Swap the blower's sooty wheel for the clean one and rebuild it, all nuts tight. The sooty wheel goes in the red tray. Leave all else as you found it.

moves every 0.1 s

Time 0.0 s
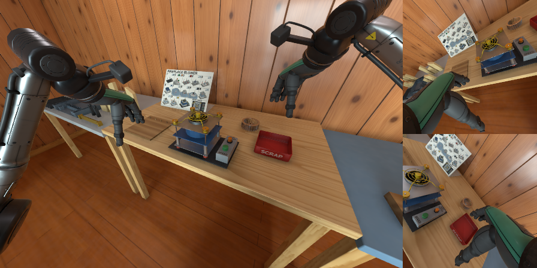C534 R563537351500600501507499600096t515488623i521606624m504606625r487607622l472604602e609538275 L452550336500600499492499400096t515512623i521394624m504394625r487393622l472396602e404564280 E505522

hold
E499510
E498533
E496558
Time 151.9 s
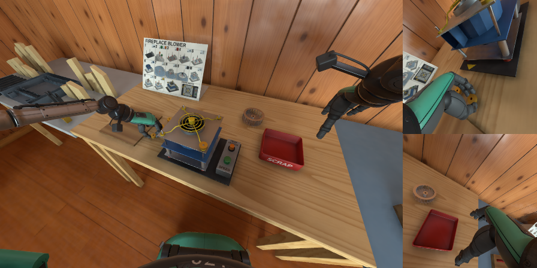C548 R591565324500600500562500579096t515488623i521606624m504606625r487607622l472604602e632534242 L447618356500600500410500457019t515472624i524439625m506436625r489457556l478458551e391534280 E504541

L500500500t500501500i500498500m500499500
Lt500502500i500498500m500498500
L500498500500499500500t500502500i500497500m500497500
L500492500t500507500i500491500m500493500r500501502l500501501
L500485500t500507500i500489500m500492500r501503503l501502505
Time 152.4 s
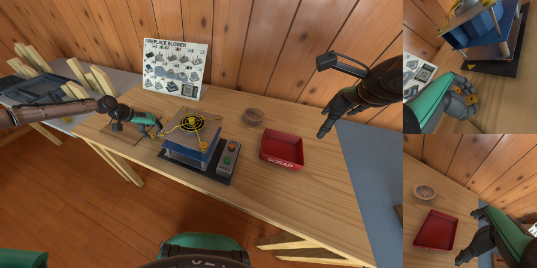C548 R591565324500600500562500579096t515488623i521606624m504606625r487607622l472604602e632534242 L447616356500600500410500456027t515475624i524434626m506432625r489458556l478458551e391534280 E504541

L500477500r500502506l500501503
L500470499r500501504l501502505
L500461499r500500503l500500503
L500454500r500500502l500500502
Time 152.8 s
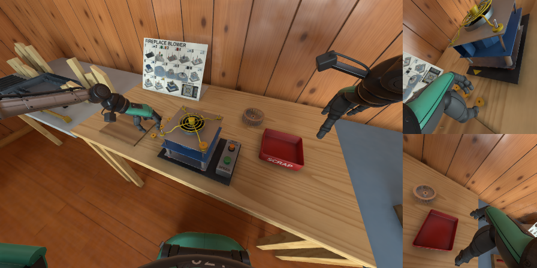C548 R591565324500600500562500579096t515488623i521606624m504606625r487607622l472604602e632534242 L447604356500600500410500456040t515481624i524425626m506426625r490460562l478460556e389530277 E504541

L500449500r500500502l500500502e496484493
L501446499500501500500r500500502e497482493
L503445497500503500500r500500502e499485496
L507446495499507500500r500500502l501500501e501486500
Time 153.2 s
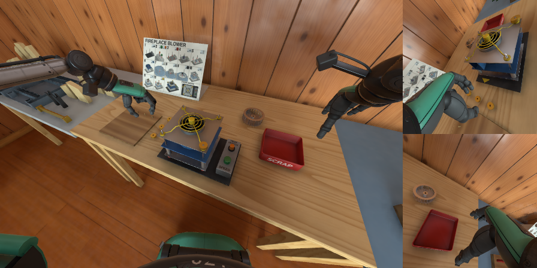C548 R591565324500600500562500579096t515488623i521606624m504606625r487607622l472604602e632534242 L447581356500600501409500458040t515481624i524425626m506426625r490460564l478460558e387523273 E504541

L517454487499519500500r500500502e507488508
L528463480499532501500e513488515
L536477474500541501500l500501501e518490522
L540489472499545500500
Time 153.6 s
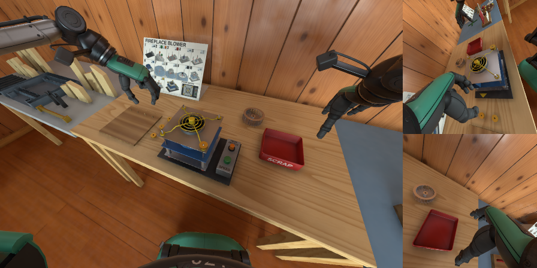C548 R591565324500600500562500579096t515488623i521606624m504606625r487607622l472604602e632534242 L458565348499600501400499498040t515481624i524425626m506426625r490460566l479460559e392518279 E504541

L541496471499546500500
L541499471499546500500
L541501470499546501500e535496530
L541502470499546501500e539493528
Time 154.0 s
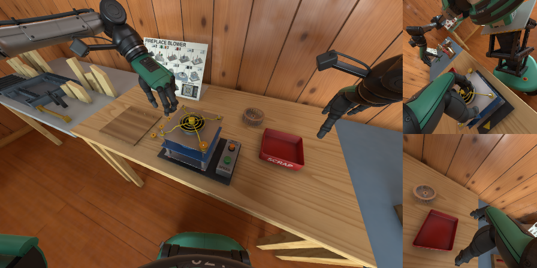C548 R591565324500600500562500579096t515488623i521606624m504606625r487607622l472604602e632534242 L475563335499600501422499562040t515481624i524425626m506426625r490460566l478461560e405517291 E504541

L541501470499546500500e541496526
L541501470499545500500e544498524
L538504472500543501500e545500521
L534504475500539500500e544499517
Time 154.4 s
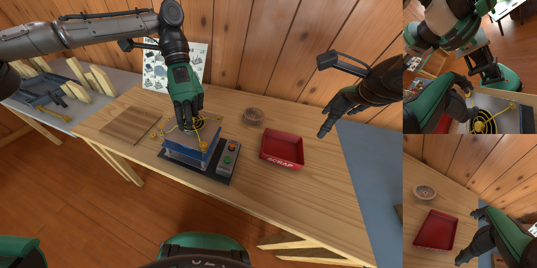C548 R591565324500600500562500579096t515488623i521606624m504606625r487607622l472604602e632534242 L492564323500600501478499597040t515481624i524425626m506426625r490460566l478461560e423515301 E504541

L529507478499535500500e539500512
L524509482500530501500e534503509
L517512487500523500500e526503506
L511515491500517500500
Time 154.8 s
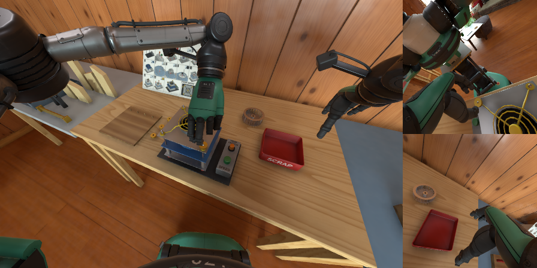C548 R591565324500600500562500579096t515488623i521606624m504606625r487607622l472604602e632534242 L503568315500600500523500597040t515481624i524425626m506426625r490460566l478461560e437516306 E504541

L505514496500511500500
L502511498500505500500
L500506500
L500502500500500500500
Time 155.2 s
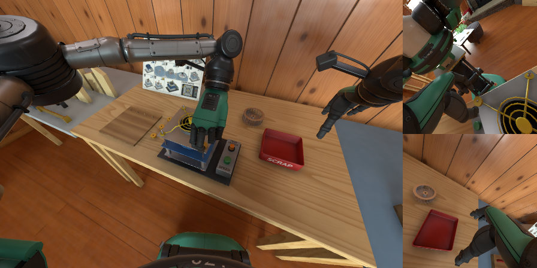C548 R591565324500600500562500579096t515488623i521606624m504606625r487607622l472604602e632534242 L504573314500600500533500594040t515481624i524425626m506426625r490460566l478461560e440518307 E504541

hold
hold
L500505501
L500511502
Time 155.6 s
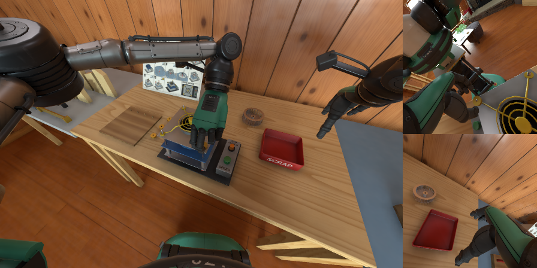C548 R591565324500600500562500579096t515488623i521606624m504606625r487607622l472604602e632534242 L504574315500600500533500594040t515481624i524425626m506426625r490460566l478461560e440519307 E504541

L500514502
L500513501
L500510500
L500507500
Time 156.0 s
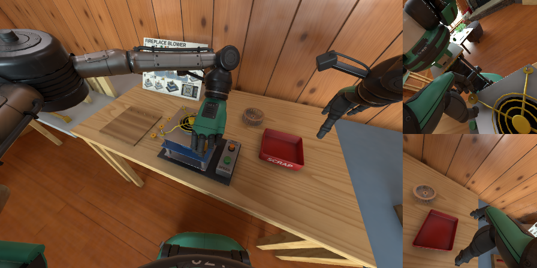C548 R591565324500600500562500579096t515488623i521606624m504606625r487607622l472604602e632534242 L504580315500600500533500594040t515481624i524425626m506426625r490460566l478461560e441522307 E504541

hold
hold
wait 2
Lt500498500i500504500m501502500
Lt500496500i500506500m501505500
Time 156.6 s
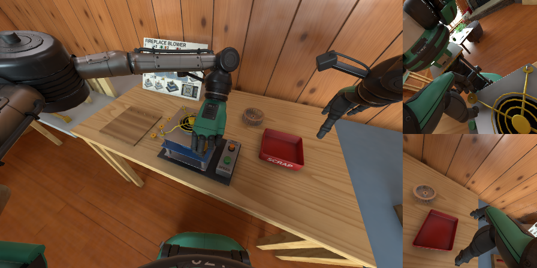C548 R591565324500600500562500579096t515488623i521606624m504606625r487607622l472604602e632534242 L504580315500600500533500594038t515480624i524427626m506427625r490460566l478461560e441522307 E504541

Lt500496500
Lt500496500i500506500m500505500
L500500499500499500500t500497500i500506500m500505500
L500500499500496500500t500497500i500506500m500505500
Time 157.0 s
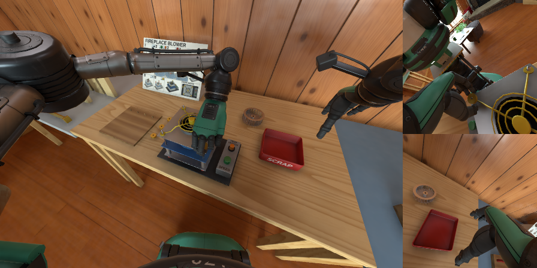C548 R591565324500600500562500579096t515488623i521606624m504606625r487607622l472604602e632534242 L504580315500600500532500595026t515476624i524435626m507434625r490460566l478461560e441522307 E504541

L500500500500490500500t500497500i500506500m500505500e494498499
L500500500500482500500t500497500i500506500m500505500
L499499500500467499500t500496500i499501499m499500500e476499496
L499500501500453499500t500496500i499500499
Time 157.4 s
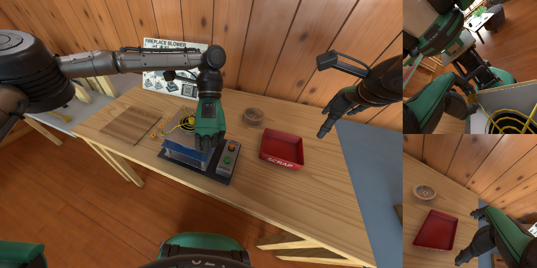C548 R591565324500600500562500579096t515488623i521606624m504606625r487607622l472604602e632534242 L504580315499600500494500600021t515473624i524438626m506435626r490460566l478461560e435522306 E504541

L500500502500447499500i499505499m500504499e457499488
L500499501500445498500t501491498i499510498m500510497r500499498l501499498
L500499501500444498500t502485495i498514496m500513495r500500497e454493479
L500499502500444499500t502483494l501500497
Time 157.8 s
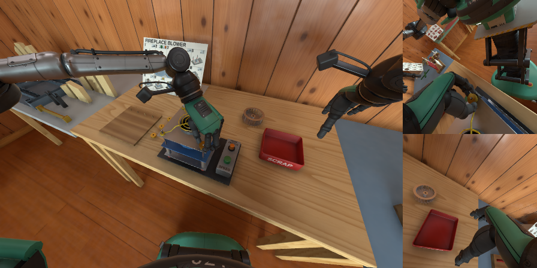C548 R591565324500600500562500579096t515488623i521606624m504606625r487607622l472604602e632534242 L504580315499600500424499564018t515471624i525439626m506437626r490460564l479460558e416520300 E504541

L499499502500445499500r500500497l501500497e464484475
L499499502501446498500r500500497
L499498502501452498500r500500497l500500498e482475478
L499498502500459498500r500500497l500500498e493465481
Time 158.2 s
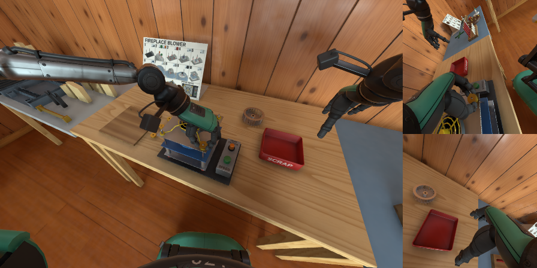C548 R591565324500600500562500579096t515488623i521606624m504606625r487607622l472604602e632534242 L504580315499600499400499495017t515470624i525439626m506437626r490460561l479460555e404512290 E504541

L499498502500463499500
L499499501501466500500i496512496r500499497l500499498e507471490
L499499501501468500500e503488496
L499499501500468500500
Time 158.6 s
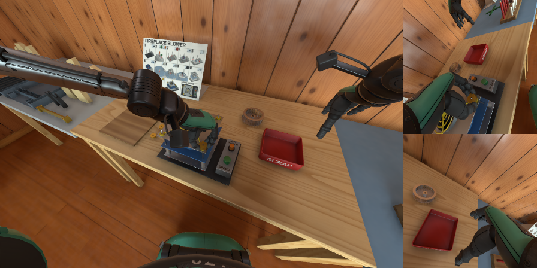C548 R591565324500600500562500579096t515488623i521606624m504606625r487607622l472604602e631534242 L504580315500600499412499453018t515471624i524439626m506437625r490460558l479460553e406501286 E504541

L499499501500465500500r500499499l500499498
L499499501501460500500
L499499501501455500500
L499499500500450500500i498513495r499499499e540488517
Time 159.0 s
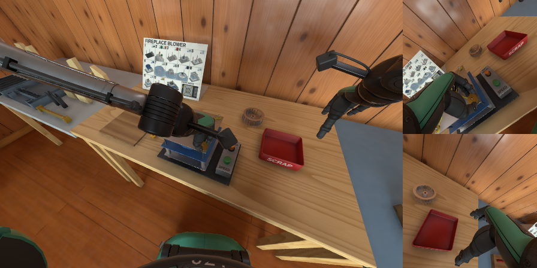C548 R591565324500600500562500579096t515488623i521606624m504606625r487607622l472604602e632534242 L505580315500600500461500408018t516471624i524439626m506437625r490459557l478459551e413498290 E504541

L499499500500447500500
L499499500500445500500e555490516
L499499500500445500500
L500499499500445500500e549500511
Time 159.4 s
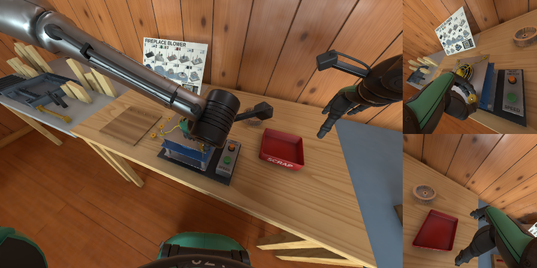C548 R591565324500600500562500579096t515488623i521606624m504606625r487607622l472604602e631534242 L504580315500600500531500405017t515472624i525440625m506438625r490458556l478458551e435494297 E504541

L500500499500445500500
L500500499500445500500
L500500499499451500500e526510506
L500500499499471500500
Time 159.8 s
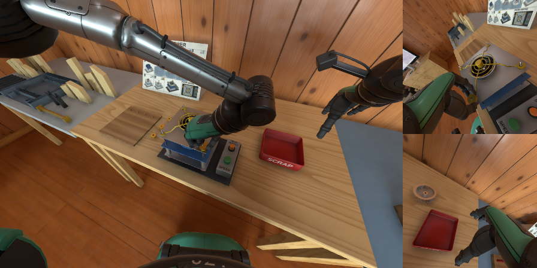C548 R591565324500600500562500579096t515488623i521606624m504606625r487607622l472604602e632534242 L504580315500600500592500460017t514471624i525440625m506438625r490458556l478458551e451498300 E504541

L500499499500490500500
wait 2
Lt501488497i498508498m500507498r500499500
Lt500496499i499502499m500502499r500499500
L500500499500502499500t500501500i500499500m500499500r500501500
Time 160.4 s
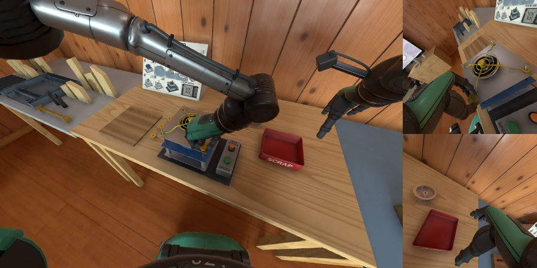C548 R591565324500600500562500579096t515488623i521606624m504606625r487607622l472604602e632534242 L504580315499600500593501464018t514472624i525439626m506437626r490457556l478458551e452499300 E504541

L500500499500504499500t500501500r500501500
L500500499500510500500t500502500i500499500m500499500
L500500499500519500500t500503500i500498500m500498500
L500500500500534500500t500506500i500492499m500493499r500500502l500501501
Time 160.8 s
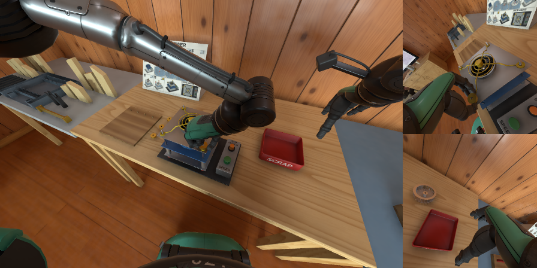C548 R591565324500600500562500579096t515488623i521606624m504606625r487607622l472604602e632534242 L504580315500600500587500450023t514474624i526437626m506435626r490458556l478459551e450498300 E504541

L500499500500547500500t500505500i499490499m500492499r500500504l500501503e473490493
L500499500500553500500t500502501i498493500m500495500r500501503
L499499500501555500500i499498500r500501506l501501505e454496490
L499499500501555500500m500501500
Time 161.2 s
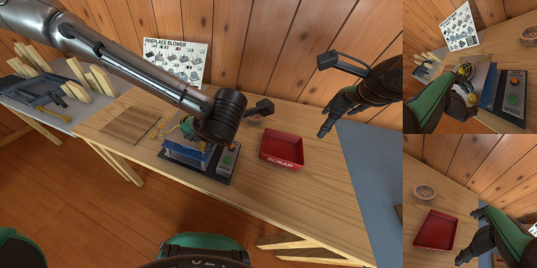C548 R591565324500600500562500579096t515488623i521606624m504606625r487607622l472604602e632534242 L505580315500600499539499408035t514478624i524428625m506428625r490459560l478460554e435495297 E504541

L499499500501555500500i500501500m500501500r500500504l500500503e446505484
L499500500500555501500r500500502l500500502
L499499500500554500500r500500502l500500502e450514480
L499499500500548499500e462510481
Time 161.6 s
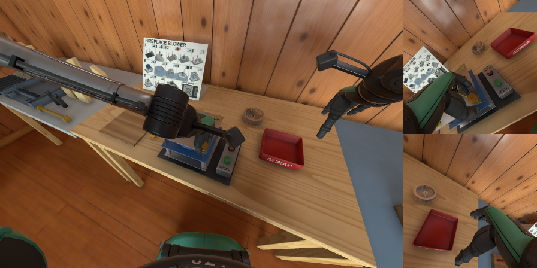C548 R591565324500600500562500579096t515488623i521606624m504606625r487607622l472604602e632534242 L505580315499600499450499413033t514478625i524429625m506429625r490460565l478460558e413498290 E504541

L499499500500541499500e477503485
L499499501500537500500
L500500502500535500500l501501501
L500500502500534499500e487524503
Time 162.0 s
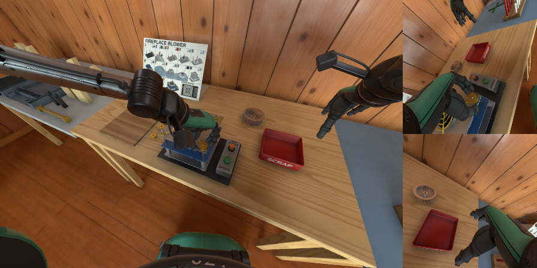C548 R591565324500600500562500579096t515488623i521606624m504606625r487607622l472604602e632534242 L504580315498600500411499455033t514478625i524429625m506429625r490460566l478461559e406501286 E504541

L500500502500533499500
L499500501500536500500
L499500501500540500500
L500500500500543500500
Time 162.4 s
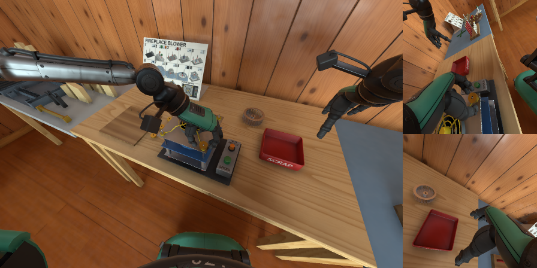C548 R591565324500600500562500579096t515488623i521606624m504606625r487607622l472604602e632534242 L504580315499600500400499508033t514477625i524429625m506429625r490460566l479461560e404514290 E504541

L500500500500548501500e523521522
L501500500500553501500
L501501500500555501500e540512525
L501501500500555501500
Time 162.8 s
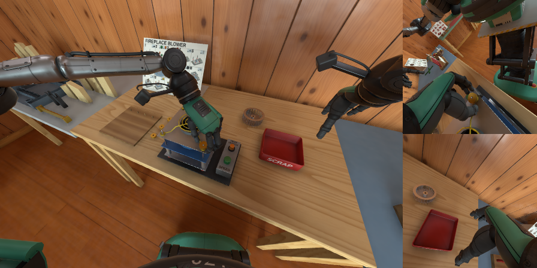C548 R591565324500600500562500579096t515488623i521606624m504606625r487607622l472604602e632534242 L504580315500600500433500574033t514477625i524429625m506429625r490460566l479461560e416522300 E504541

L500500500500555501500e547503519
L500500499500555502500
L500501499501555502500e546498511
L500501500501549502500
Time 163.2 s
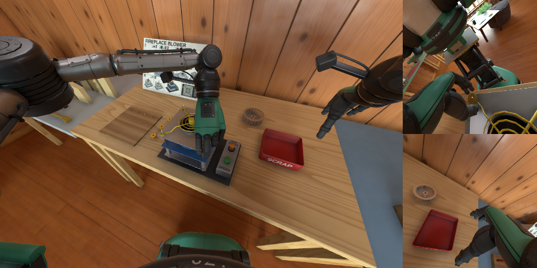C548 R591565324500600500562500579096t515488623i521606624m504606625r487607622l472604602e632534242 L504580315501600499509501600033t514477625i524429625m506429625r490460566l479461560e435523307 E504541

L500500500501528502500
L500500500501509501500
hold
L499499500501500501500
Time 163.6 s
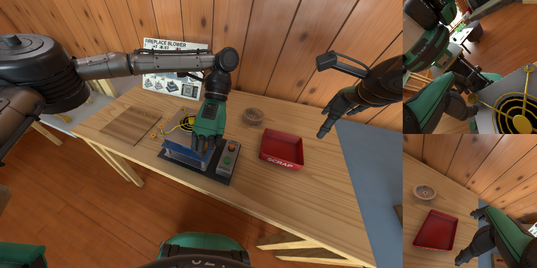C548 R591565324500600500562500579096t515488623i521606624m504606625r487607622l472604602e632534242 L505580315501600499533500594033t514477625i524429625m506429625r490460566l479461560e440523307 E504541

Lt501495500i500504500m500504500
L500500500t501494500i500505500m500505500
Lt500494500i500505500m500505500
Lt500495500i500505500m500505500
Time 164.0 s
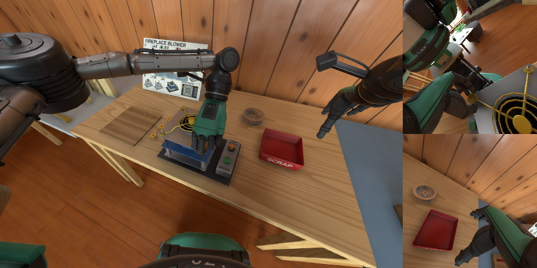C548 R591565324500600500562500579096t515488623i521606624m504606625r487607622l472604602e632534242 L504580315500600500533500594024t515473625i524434625m506434625r490460566l479461560e441523307 E504541

L500500500500499500500t500500499i500505500m500505500
L500500500500498500500i500505500m500505500
L500500500500496500500t501494498i499502499m500501499
L500500500500490500500t501486497i499504498m500503498r500500498l500499498
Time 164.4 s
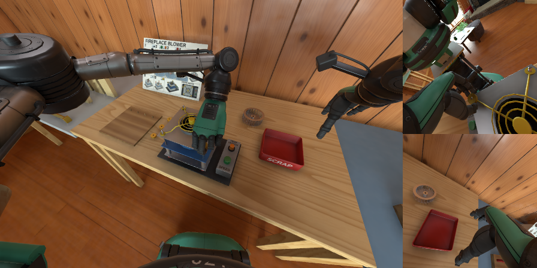C548 R591565324500600500562500579096t515488623i521606624m504606625r487607622l472604602e632534242 L504580315500600500530500595021t515473624i524437626m506437626r490460566l479461560e440523308 E504541

L500500501500479500500t502480495i498506498m500506497r500500497l501500497e487497498
L499499500500463499500t502481495i499508498m500507497l501500497
L499499500500451499500r500500497l501500497e460500491
L499499500500446499500i499509497r500500497
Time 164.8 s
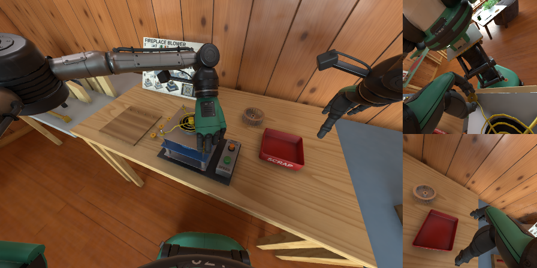C548 R591565324500600500562500579096t515488623i521606624m504606625r487607622l472604602e632534242 L504580315499600500480500598018t514469624i524436625m507436625r490460563l479461556e430522305 E504541

L499499500500445499500t503484495i498509497m499508497l500500498e453497482
L499499500500445498500t504484495r500500497l500500498e454493478
L499499500500445498500
L499499501500445499500r500499497l500499498e463484474
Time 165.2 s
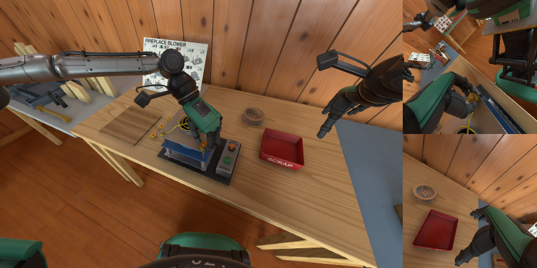C548 R591565324500600500562500579096t515488623i521606624m504606625r487607622l472604602e632534242 L504580315499600500415499553018t514469624i524436625m506437625r490460559l479461554e411520297 E504541

L500499501500447499500
L500499500501454498500e484473479
L500498500501461498500i498510497m500507497r500499498l500499499e494465482
L500498500500464499500
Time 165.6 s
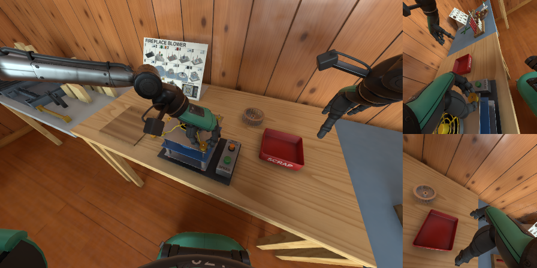C548 R591565324500600500562500579096t515488623i521606624m504606625r487607622l472604602e632534242 L504580315500600500401500486018t515469624i524436625m506437625r490459557l479460552e404508288 E504541

L500499500500466500500e506472491
L500499500500467500500r499499499l500499499e506485497
L500499500500467500500
L500499500500463499500
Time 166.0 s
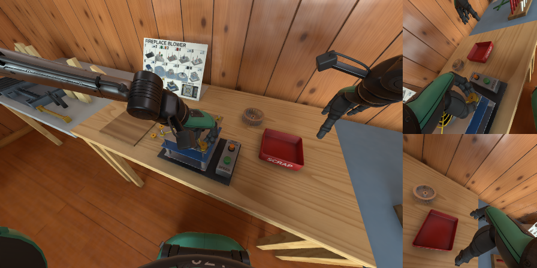C548 R591565324500600500562500579096t515488623i521606624m504606625r487607622l472604602e632534242 L504580315499600500420499440018t515469624i524435625m506437625r490458556l478458551e407500286 E504541

L501499500500458499500e523490510
L501499501500453499500
L501499501500449500500e546486518
L501499501500446500500
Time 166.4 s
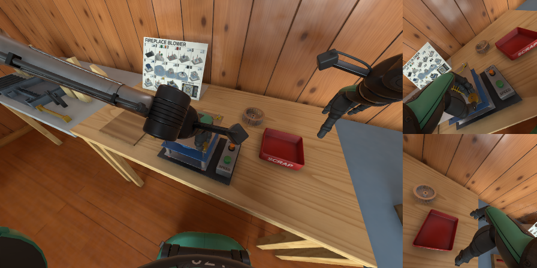C548 R591565324500600500562500579096t515488623i521606624m504606625r487607622l472604602e632533242 L504580315500600500466500406018t515470624i524436625m506438624r490458556l478458551e420495292 E504541

L501500501500445500500t501483495m500506498r500499500e557491516
L501500501500444500500
L500500501499444500500e549502510
L500500501499445500500
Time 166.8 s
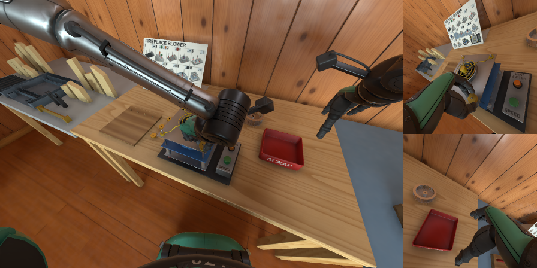C548 R591565324500600500562500579096t515488623i521606624m504606625r487607622l472604602e632534242 L504580315500600500555500416018t513470624i523437625m506438625r490457556l478458551e442494298 E504541

L500500501499445500500
L500500500499455500500e525509505
L500500500499476500500
Lt506482495
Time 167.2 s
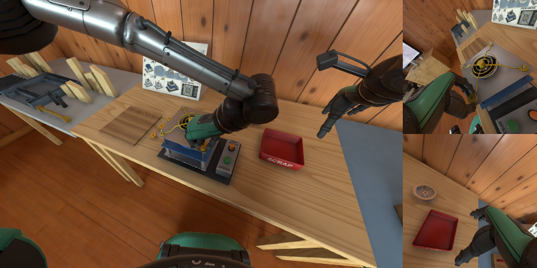C548 R591565324500600500562500579096t515488623i521606624m504606625r487607622l472604602e632534242 L504579315500600501592501461018t512470624i523437625m506438625r490457556l478458551e452497300 E504541

hold
hold
Lt502490498i500504499m500503499
Lt499499500i500501500m500501500
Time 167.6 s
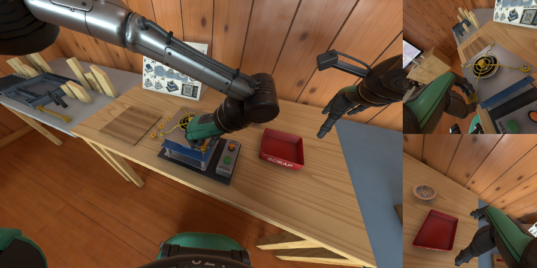C548 R591565324500600500562500579096t515488623i521606624m504606625r487607622l472604602e632534242 L504579315500600501593501463018t513470624i524437625m506438625r490457556l478458551e452497300 E504541

L499500501499501500500t499501500i500499500m500499500
L500500501499503500500t500501500i499499500m500498500
L500501500500509500500t500501500i500498500m500497500
L500501499500518500500t500502500i500497500m500497500
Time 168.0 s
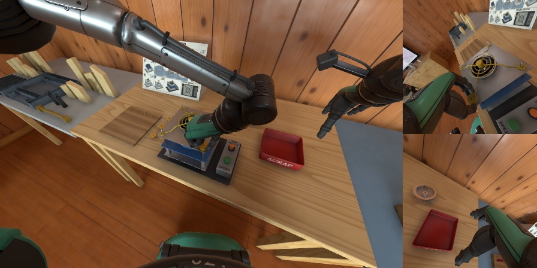C548 R591565324500600500562500579096t515488623i521606624m504606625r487607622l472604602e632534242 L504580315500600501589501454023t513473625i523435625m506435625r490457556l478458551e451497300 E504541

L500500500500533500500t501505499i500494500m500494500r500501502l500501501
L499499500500547500500t502505500r500502506l501502505
L499499499500553500500t502503500i500497500r500501504l500501504e462490491
L499499499500554501500r500503504l501502504
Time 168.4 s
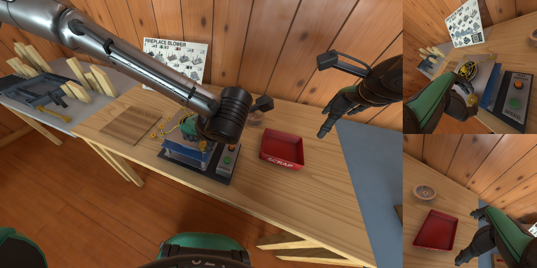C548 R591565324500600500562500579096t515488623i521606624m504606625r487607622l472604602e632534242 L504580315500600500539500408033t514478624i523430625m506430625r490459561l478460555e440494297 E504541

L500499499500555501500r500502504l501502503
L500500499500555500500t501499500l501501503e445507485
L499500500500555500500
L499499500500554500500r500499502l500500501e449512480
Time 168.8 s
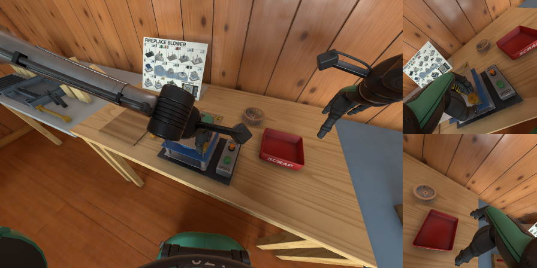C548 R591565324500600500562500579096t515488623i521606624m504606625r487607622l472604602e632534242 L504580315499600500459499409033t515477624i523430625m506429625r490461564l479461558e418496291 E504541

L499499500500547499500l500500501e463509482
L499499500500541499500l500500501e477502485
L499500501500538500500
L500499502500535500500e487515498
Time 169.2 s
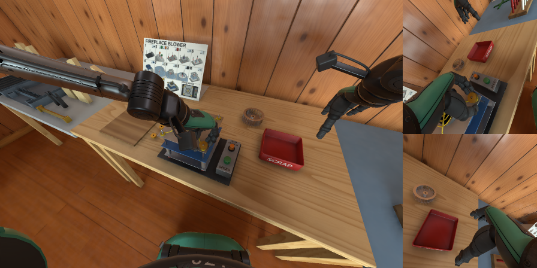C548 R591565325500600500562500579096t515488623i521606624m504606625r487607622l472604602e632534242 L504580315498600500417499444032t515477624i523430625m506429625r490460566l478461559e407499286 E504541

L501499502500533499500
L500500501499533499500
L499500501499536500500
L500500501500540500500
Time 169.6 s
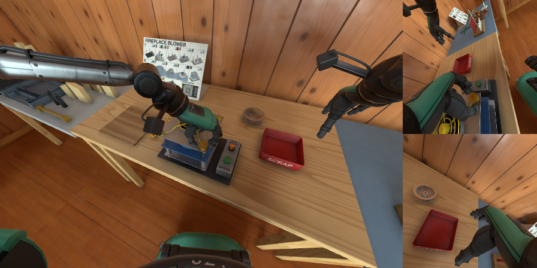C548 R591565324500600500562500579096t515488623i521606624m504606625r487607622l472604602e632534242 L504580315499600500400499500032t515477624i523430625m506429625r490460566l478461559e404510288 E504541

L500500500500543500500
L500501500500548501500e523520522
L501501500500553501500
L501500500500555501500e540512525
